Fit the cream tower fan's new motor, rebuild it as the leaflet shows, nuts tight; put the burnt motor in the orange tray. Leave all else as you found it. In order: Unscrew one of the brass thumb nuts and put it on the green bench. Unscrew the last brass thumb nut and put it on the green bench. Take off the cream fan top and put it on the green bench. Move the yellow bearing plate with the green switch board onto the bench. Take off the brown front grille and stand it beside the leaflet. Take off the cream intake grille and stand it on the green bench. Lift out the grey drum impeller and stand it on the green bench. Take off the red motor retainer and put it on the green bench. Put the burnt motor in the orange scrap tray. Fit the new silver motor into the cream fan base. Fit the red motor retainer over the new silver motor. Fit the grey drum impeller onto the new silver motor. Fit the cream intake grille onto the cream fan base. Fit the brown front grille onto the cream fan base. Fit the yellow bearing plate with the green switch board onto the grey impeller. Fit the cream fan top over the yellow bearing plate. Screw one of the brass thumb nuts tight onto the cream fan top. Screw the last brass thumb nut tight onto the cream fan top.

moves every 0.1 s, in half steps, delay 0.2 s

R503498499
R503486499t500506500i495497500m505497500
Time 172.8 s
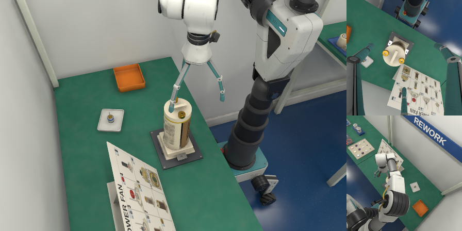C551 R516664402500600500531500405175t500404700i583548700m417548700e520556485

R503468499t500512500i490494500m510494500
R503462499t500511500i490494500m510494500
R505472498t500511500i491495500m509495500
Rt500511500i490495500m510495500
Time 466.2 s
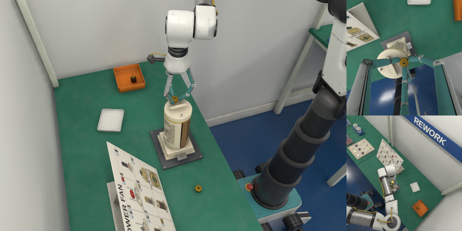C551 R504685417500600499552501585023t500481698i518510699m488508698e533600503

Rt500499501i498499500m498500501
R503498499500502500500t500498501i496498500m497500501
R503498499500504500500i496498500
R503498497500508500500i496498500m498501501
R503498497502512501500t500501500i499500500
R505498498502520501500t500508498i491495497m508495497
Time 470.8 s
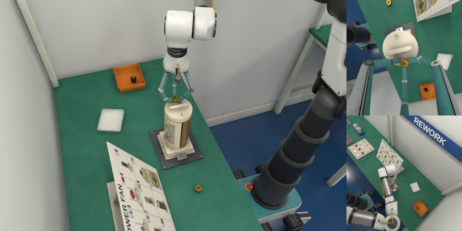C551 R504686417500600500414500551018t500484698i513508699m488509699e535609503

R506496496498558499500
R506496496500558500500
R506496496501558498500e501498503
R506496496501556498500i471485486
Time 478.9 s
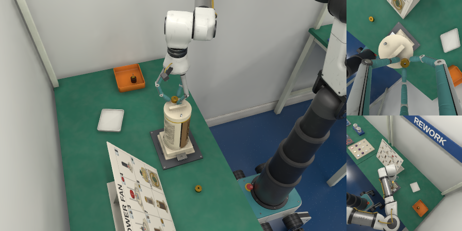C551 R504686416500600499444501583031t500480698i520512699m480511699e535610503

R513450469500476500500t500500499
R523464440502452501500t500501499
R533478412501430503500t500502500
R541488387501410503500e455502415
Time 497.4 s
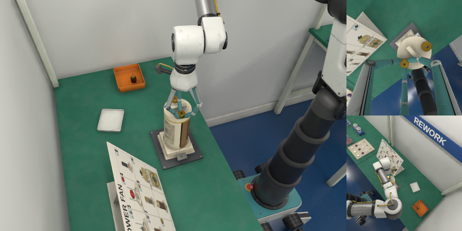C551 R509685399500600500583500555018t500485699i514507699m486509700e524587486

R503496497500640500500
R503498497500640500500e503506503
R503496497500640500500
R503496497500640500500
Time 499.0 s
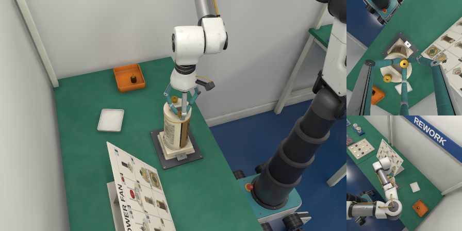C551 R509685399500600500411500454018t500485699i514507699m486508699e524593487

R503498499500640500500
R503496499500640500500
R503496499500640500500e504510508
R503496499500638500500
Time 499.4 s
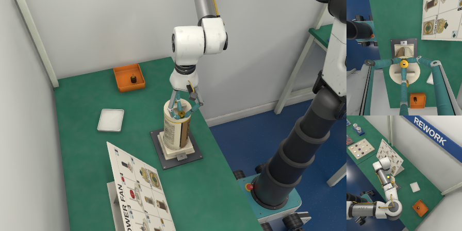C551 R509685399500600500405500532018t500485699i513508699m485507699e524595487

R503496499500632500500i477489490m522487490
R503498499500594500500e502506505
R503496499500552500500
hold
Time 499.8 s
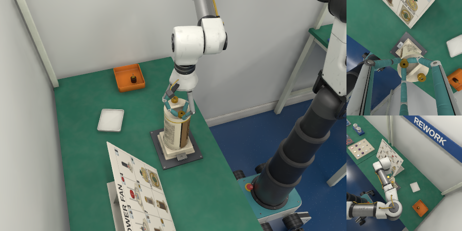C551 R509685399500600500461500592018t500485699i513508699m485508699e525597488

hold
hold
Ri478488490
hold
hold
R504494499
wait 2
Rm523488490
Rt500513496i482490493m519490493
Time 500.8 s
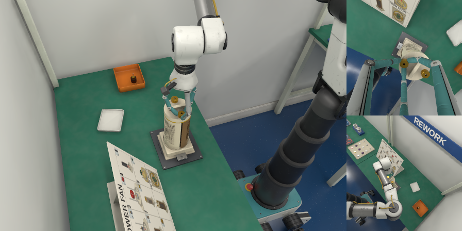C551 R509685399500600500469500595018t500485699i513508699m485507699e525597488

R503494499500494500500t500505499i493496498m507496498
R503494499500484500500t500499500i500501500m499500500
R503496499500448500500t500499500i501501500
R503496499500408500500t500499499i501501499m499501499
R504498499499378502500t500498499i502500499m499501499e500488500
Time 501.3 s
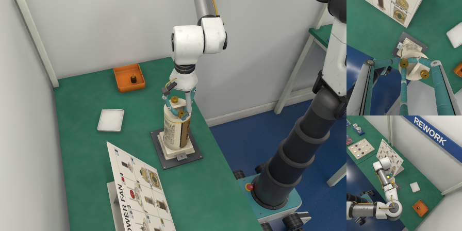C551 R509685399501600500464500593022t500483699i514509700m483508700e525596488

R503498499499364502500t500497500i503501500m498502500
R504498499502360501500
R503498497502358501500i503502500
R503498499500358500500m499502500e500488500
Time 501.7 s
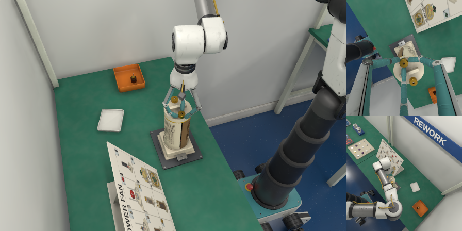C551 R509685399500600500413500549027t500480699i517510699m482509699e525595488

R503498499500358500500
R503498499500358500500m498502500
R504498499500358500500
R503498499500358500500m500500501e500492500
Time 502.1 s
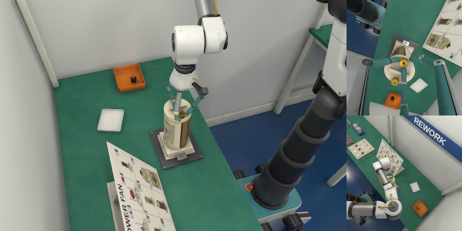C551 R509685399500600500408500460030t500479699i519511699m481511699e524593487

R503498499500358500500m501500500
R503498499500358500500t500499500
R503498497500358500500e499492502
R503498497499358502500
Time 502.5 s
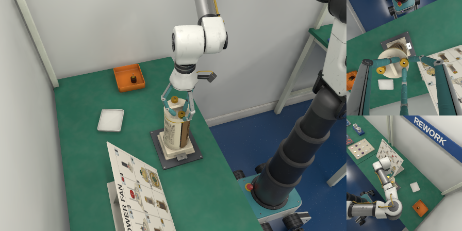C551 R509685399500600500458500409031t500479699i519511699m481511700e524592487

R503496499499358502500
R503498499501358503500e501492503
R502498501502358501500
R503498499502358501500t500499501
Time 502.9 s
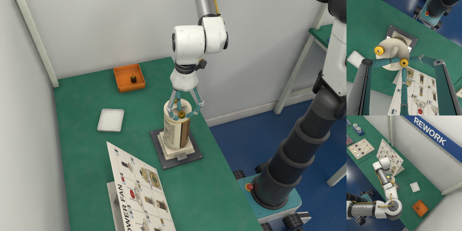C551 R509685399500600500538500407031t500479699i519511699m481511699e524591487

R503498499500358500500
R503498499500358500500e501488503
R503498499500358500500
R503496497499358502500
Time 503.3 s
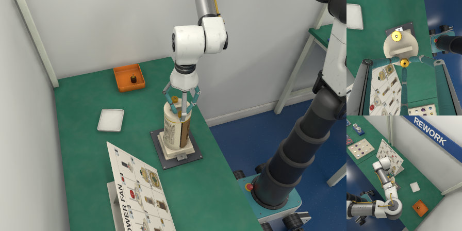C551 R509685399500600500594500465031t500478700i519511699m481511699e524590486

R503498497500358500500
R503498499500358500500e501492503
R502498501500358500500
R503498499499358502500
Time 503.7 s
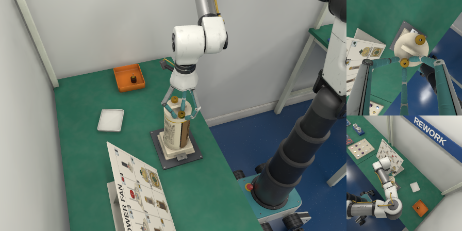C551 R509685399500600500589500545031t500478700i519511699m481511699e524588486

R504498499499362502500i502500501e502492501
R504498499500398500500i502500501
R503498499500444500500i502500501
hold
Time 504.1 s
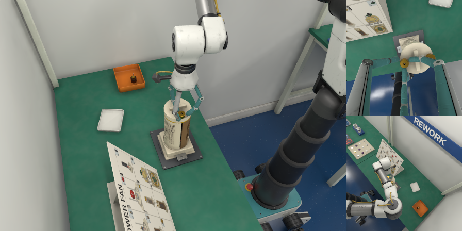C551 R509685399500600500529500596031t500478700i518511699m481511699e524587486

Ri499500500
Ri499500500
hold
hold
hold
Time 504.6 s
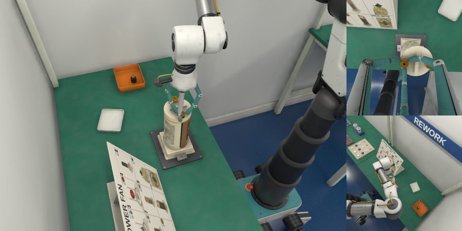C551 R509685399500600500514500599031t500478700i519511700m481511699e524586486

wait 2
Rt500506500i495497500m504498500
R503498499500504500500
R503498499500506500500t500506500i495497500m504498500
R503498499500512500500t500502500i495497500m500499500
R503498499500518500500t500507497i492495496m508495497
R504498499500532500500t500514495i484491493m517490494
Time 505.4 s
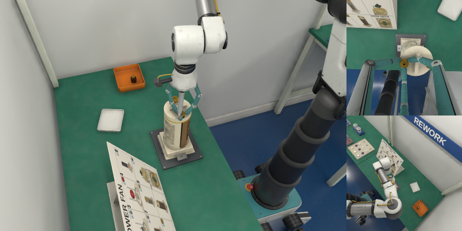C551 R509685399500600500516500599022t500483700i515509700m484510700e524586486

R505498498500566500500i484491493
R504498499500600500500i484492494m515490494
R503498499500626500500i483492493e501504503
R503498499500636500500i482492493m514489494
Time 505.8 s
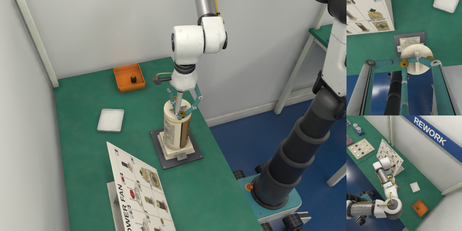C551 R509685399500600500533500594019t500485699i514507699m486509699e524587486

R503498497500638500500t500514495m515489494
R503498497500640500500i480491492m516488493
R503498497500640500500t500515494i479490491m517487492e501506503
R503498497500640500500t500517494i476489490m520485491
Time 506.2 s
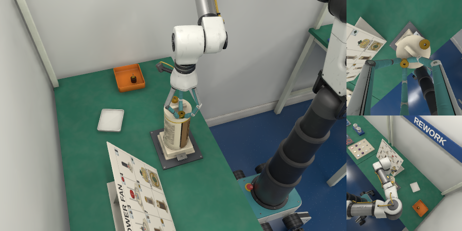C551 R509685399500600499589500546019t500485699i514507699m486510699e524588486

R503498497500640500500
R503496497500640500500
R503498497500640500500e502508507
R503498497500640500500
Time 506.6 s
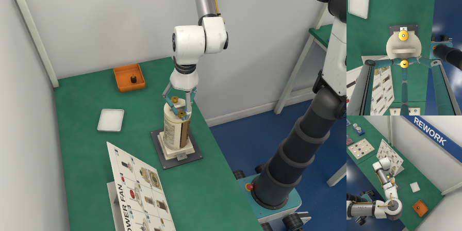C551 R509685399500600500595500468018t500485699i514507699m486509699e524589486

R503496497500640500500
R501496496500640500500e501506504
R501498496500638500500
R501498496500638500500i475490490m519485491
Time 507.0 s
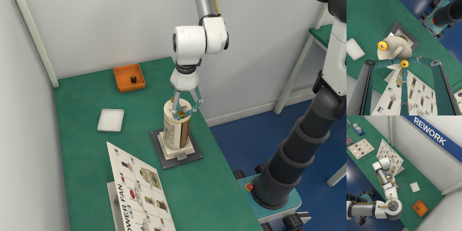C551 R509685399499600500542500409018t500485699i514507699m486509699e524591487

R501498496500640500500e500506506
R501498498500640500500
R501498498500640500500
R501498498500640500500
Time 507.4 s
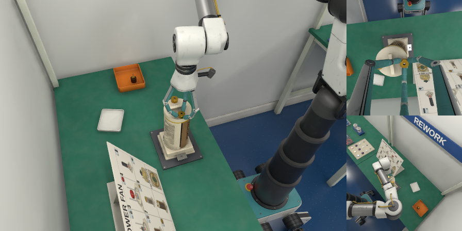C551 R509685399500600500463500407018t500485699i513508699m486508699e524592486

R503498499500640500500e504510508
R502498501500640500500
R500498500500640500500
R503498499500640500500e504510508
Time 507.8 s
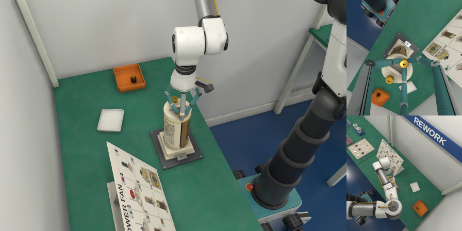C551 R509685399500600501407501463018t500485699i513508699m485508699e524594487

R502498501499640502500
R502498501499640502500i477489490m521486491
R502498501500640500500e502508505
R504498499500632500500
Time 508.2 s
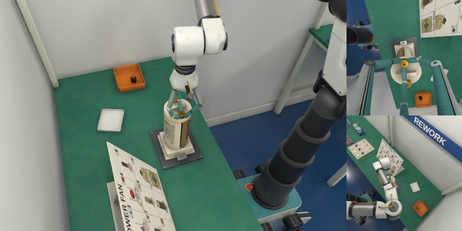C551 R509685399500600500409500542018t500485699i513508699m485508699e524595487

R504498499500594500500
R504496499500550500500
R504496499500518500500
hold
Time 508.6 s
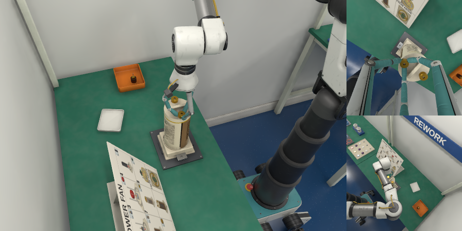C551 R509685399500600500461500592018t500485699i513508699m485508699e525597488

hold
hold
Rt500516495i478489491m520487491
R504498499500494500500t500508497i489495496m510494496
R503498499500482500500t500500499i500500501m500500501
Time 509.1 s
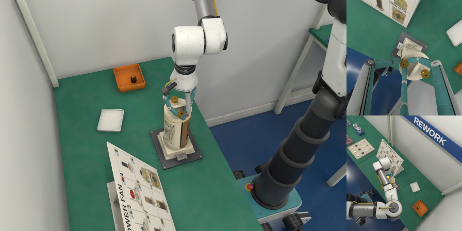C551 R509685399500600500469500595018t500485699i513508699m485508699e525597488

R503498499500444500500t500499500i501501500m499500500
R503498499500404500500t500499500i501501500m499501500e500492500
R503498499500374500500t500499500i501501499m499501499
R503498499500362500500t500497500i502501500m498502500
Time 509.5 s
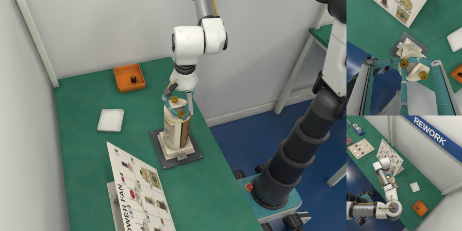C551 R509685399500600500452500588023t500483699i515510700m483509700e525597488

R504498499500360500500e500490500
R504498499499358502500i502501500m499501500
R503498499499358502500
R503498499500358500500e500488500
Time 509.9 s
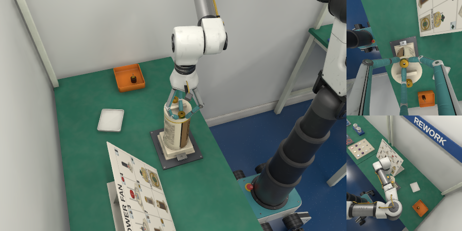C551 R509685399500600500402500518027t500480699i517511700m483509699e524595487

R501498498500358500500
R503498499500358500500i501500500
R503498499500358500500t500499500e500492500
R503496499500358500500i501500500
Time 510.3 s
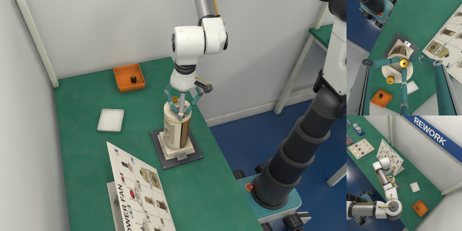C551 R509685399500600500420500440028t500480699i518511699m482511699e524593487

R503496499499358502500
R503498497499358502500e499490502
R504498499499358502500
R503498499502358501500
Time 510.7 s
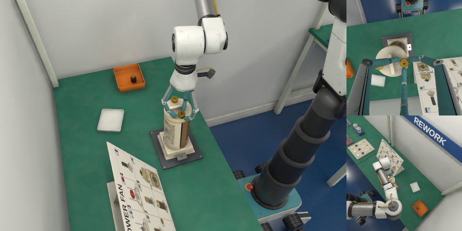C551 R509685399500600500479500402030t500479699i519511699m482511699e524592487

R503498499502358501500e499492502
R503498499502358501500m499500501
R503498499500358500500t500499501
R503498499500358500500
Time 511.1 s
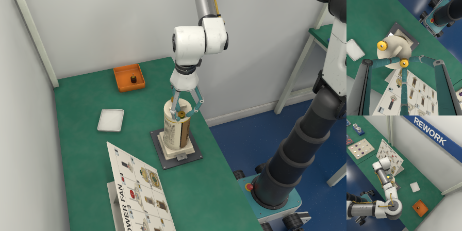C551 R509685399500600500558500419029t500479699i519511699m482511699e524591487

R503498499500358500500
R503496499499358502500
R503496497499358502500
R503496497499358502500
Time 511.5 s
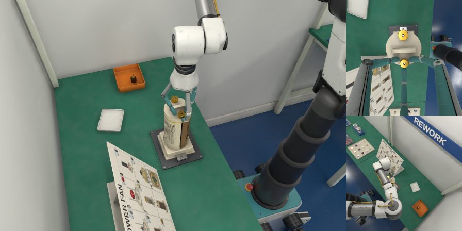C551 R509685399500600500599500487031t500478700i519511699m481511700e524590486

R503498499500358500500
R503498499500358500500
R503498499500358500500
R503498499499366502500i503500501
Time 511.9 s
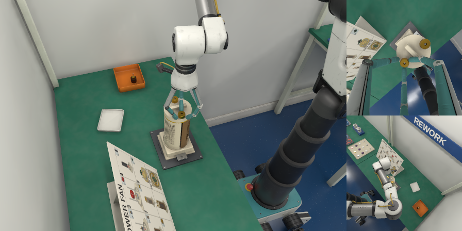C551 R509685399500600500577500564030t500478700i517511699m481511700e524590487

R503498499499404502500i504501501
R503498499500448500500
Ri501500500
Ri499500500e501470498
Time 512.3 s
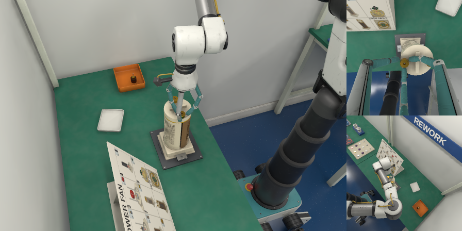C551 R509685399500600500516500599031t500478700i520511700m481511700e524590487

Re499472496
hold
hold
hold
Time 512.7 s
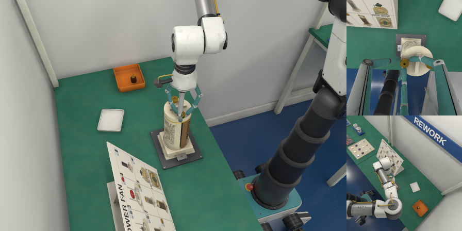C551 R509685399501600500514500599031t500478700i519511700m481511700e524589486

hold
Rt500506500i495497500m505497500
R503498499499504502500
R503498499499508502500t500506500i495497500m505497500
R503498499500512500500t500506500i499499500m501500500
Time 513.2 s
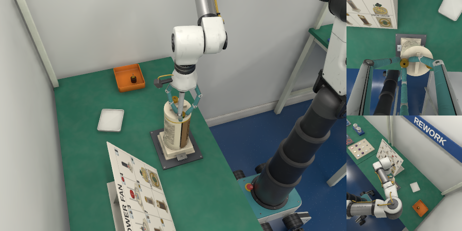C551 R509685399501600500514500599024t500482700i516510700m484509700e524586485

R503498499500518500500t500507498i492495497m509495497
R503498499500532500500t500513495i483490493m518490493
R504498499500566500500t500518492i476487489m524485489
R504498499500600500500e502502505
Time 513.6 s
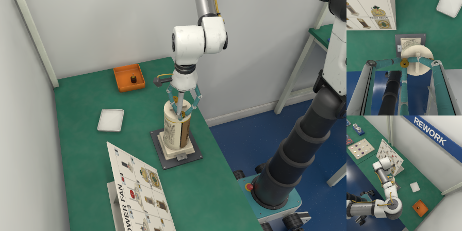C551 R509685399500600499522500598020t500485700i515508700m485509700e524587486

R503498499500626500500m522485490
R503498499500636500500i476489490
R504496499500638500500
R504498499500640500500e501506503
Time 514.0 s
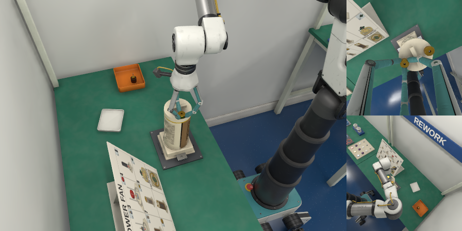C551 R509685399500600499571501571018t500485699i514507699m487509699e524587486

R504496499501640498500
R503496497501640498500
R503498497500640500500
R503498497500640500500
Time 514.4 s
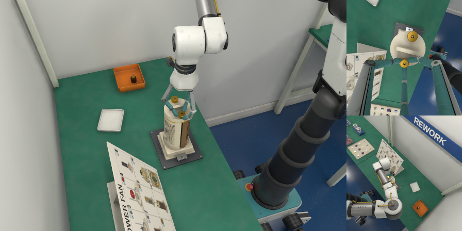C551 R509685399500600500600500497018t500485699i514507699m486508699e524588486

R505496498500640500500
R503496497500640500500e501504504
R503498497500638500500i476490490m521485490
R503496497500638500500
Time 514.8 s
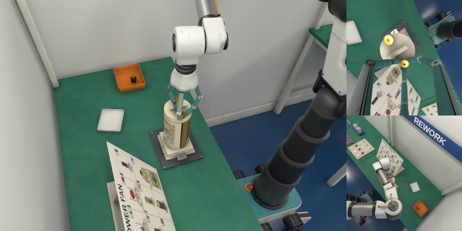C551 R509686399500600500567500426018t500485699i514508699m486508699e524591487

R503496497500640500500e501504504
R503498499500640500500
R501496496500640500500
R501496496500640500500e501508503
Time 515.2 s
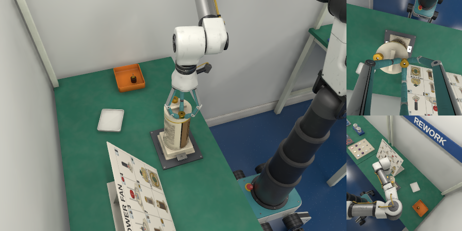C551 R509686399500600500493500400018t500485699i514508699m486508699e524592487

R501498496500640500500
R503498499500640500500
R503498499500640500500e502508505
R503496499500640500500
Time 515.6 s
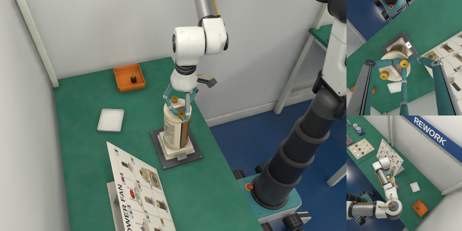C551 R509686399500600500417500445018t500485699i513508699m486508699e524594487

R503496499500640500500
R503498499500640500500
R503498499500640500500e504510508
R503496499500638500500
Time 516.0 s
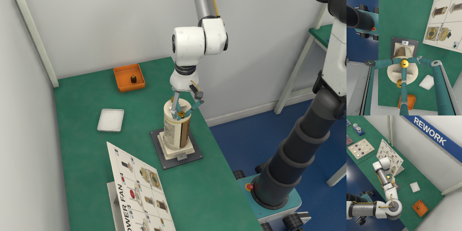C551 R509686399500600500401500513018t500485699i513508699m486508699e524595487

R503496499500638500500
R504498499500632500500e504510508
R504496499499596502500
R504496499
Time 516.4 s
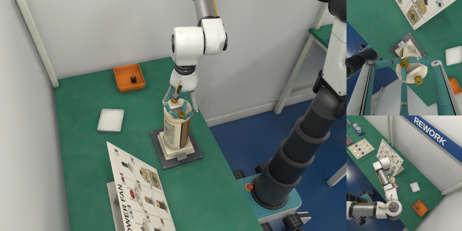C551 R509686399501600500440500580018t500485699i513508699m486508699e525597487

hold
R503496499500504500500
hold
hold
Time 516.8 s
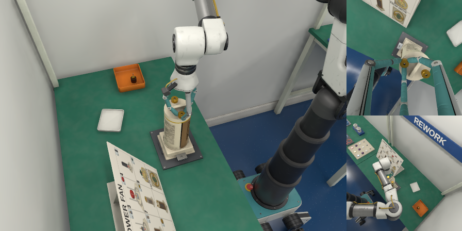C551 R509686399500600500469500595018t500485699i513508699m486508699e525597488

Rt500516495i478489492m522487491
R504496499500494500500t500508497i490495496m511494496
R504496499500482500500t500500499i500501500m500500501
R503498499500444500500t500499500i501500500m499500500
R503498499500406500500t500499500i501501500m499501500e500492500
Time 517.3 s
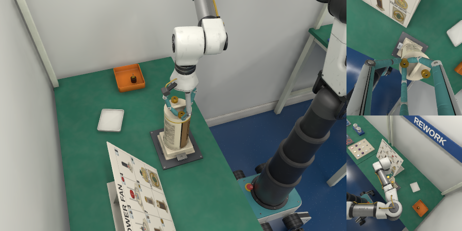C551 R509686399500600500467500594019t500485699i514509699m485508699e525597488

R503498499500376500500t500498500i501500499m499501499
R503498499499364502500t500497500i502501500m498502500
R503498499499360502500i502501500m498502500e500490500
R504498499499360502500t500498500
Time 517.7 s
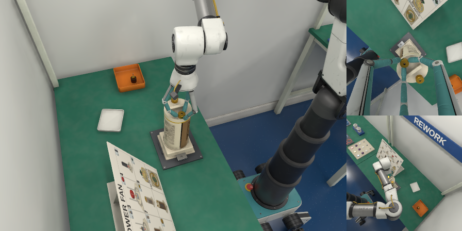C551 R509686399501600500431501572024t500482699i516510699m483509700e525596488

R503498499502360501500m498503500
R503498499502360501500m497504500e499488497
R501500498500358500500m497504501
R503498499500358500500
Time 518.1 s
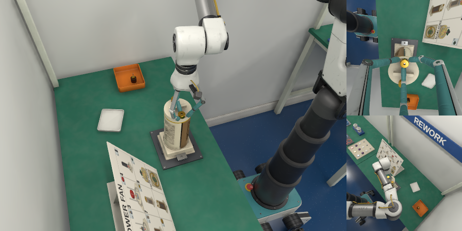C551 R510685399500600500400500499027t500479699i517511699m483508699e525595487

R503498499500358500500i501500500e500490500
R503498499500360500500t500499500m501499499
R503498499500360500500
R503498499500360500500m501499500e501488504
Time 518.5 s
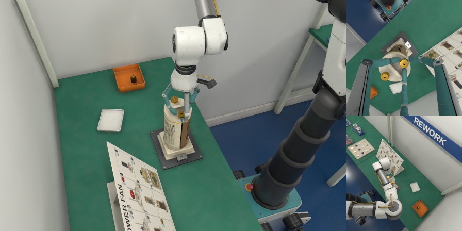C551 R509686399500600500433500426030t500479699i518511699m480512700e524593487

R504496499500360500500
R504496499499358502500
R503498499501358503500t500499501
R503498499501358503500e501492503
